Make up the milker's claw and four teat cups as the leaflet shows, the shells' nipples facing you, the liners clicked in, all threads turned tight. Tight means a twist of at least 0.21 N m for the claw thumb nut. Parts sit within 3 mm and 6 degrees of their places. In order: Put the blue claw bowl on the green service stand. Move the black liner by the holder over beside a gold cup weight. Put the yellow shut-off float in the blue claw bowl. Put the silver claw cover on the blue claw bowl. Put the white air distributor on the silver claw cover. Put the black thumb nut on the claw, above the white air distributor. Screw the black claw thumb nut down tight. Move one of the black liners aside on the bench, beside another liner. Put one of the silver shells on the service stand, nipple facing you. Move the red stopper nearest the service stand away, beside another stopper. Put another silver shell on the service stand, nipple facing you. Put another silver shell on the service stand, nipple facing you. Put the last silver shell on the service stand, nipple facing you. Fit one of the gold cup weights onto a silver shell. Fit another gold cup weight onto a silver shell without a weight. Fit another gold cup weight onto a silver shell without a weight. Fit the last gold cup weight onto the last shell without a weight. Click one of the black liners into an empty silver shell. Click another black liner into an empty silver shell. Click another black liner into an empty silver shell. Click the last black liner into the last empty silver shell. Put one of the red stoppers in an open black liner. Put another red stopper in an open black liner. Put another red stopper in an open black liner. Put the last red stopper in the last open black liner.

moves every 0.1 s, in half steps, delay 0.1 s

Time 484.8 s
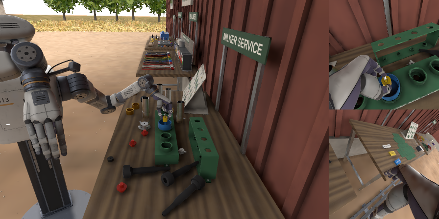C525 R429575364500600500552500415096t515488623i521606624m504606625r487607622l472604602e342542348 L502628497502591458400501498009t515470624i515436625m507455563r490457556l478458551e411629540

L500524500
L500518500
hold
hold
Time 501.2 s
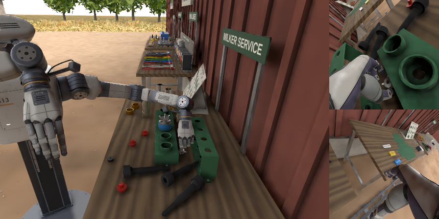C525 R429575364500600500552500415096t515488623i521606624m504606625r487607622l472604602e342542348 L522651460500600500504500600025t515481625i515425625m506456574r490459566l479461560e459604529

L500516500
hold
hold
Lt500495500i500505500
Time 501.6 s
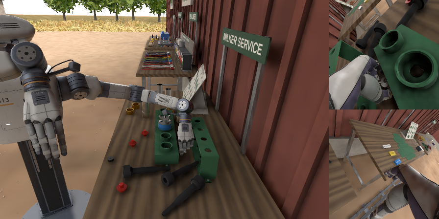C525 R429575364500600500552500415096t515488623i521606624m504606625r487607622l472604602e342542348 L522654460500600500504500600025t515481625i515425625m506456574r490459566l479461560e459605529

hold
Lt500495500i500505500
Lt500495500i500505500
Lt500496500i500505500
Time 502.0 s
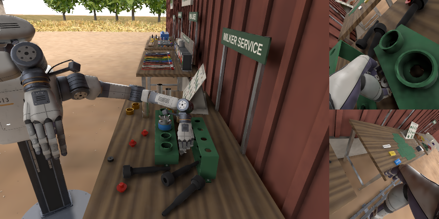C525 R429575364500600500552500415096t515488623i521606624m504606625r487607622l472604602e342542348 L522654460500600500504500600018t515476625i515430625m506456574r490459566l479461560e459605529

Lt500495500i500505500
Lt500495500i500505500
Lt500499500i500502500
Lt500495498i500506498m500500499r500500499l500500499
Lt501491497i501510497m500500497r500500497l500500497
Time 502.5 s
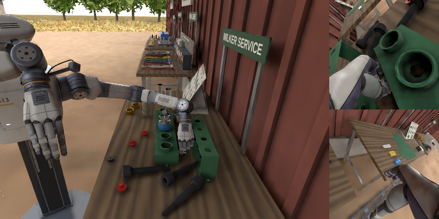C525 R429575364500600500552500415096t515488623i521606624m504606625r487607622l472604602e342542348 L522654460500600500504500600013t515473625i515434626m506456574r490459566l479461560e459605529

Lt501488497i501511497l501500497
Lm500500497r500500497
Lt501488497i502511497m500500497r500500497l501499498
Lm500500497l501500498
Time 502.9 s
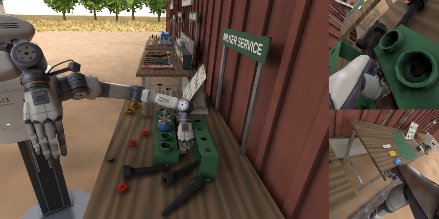C525 R429575364500600500552500415096t515488623i521606624m504606625r487607622l472604602e342542348 L522654460500600500504500600011t515472624i515435625m506456571r490459563l479461557e459605529

Lm500500497r500500497l500500498
Lm500500497r500500497l500500498
L500492500
L500480500m500500497r500499497l500499498
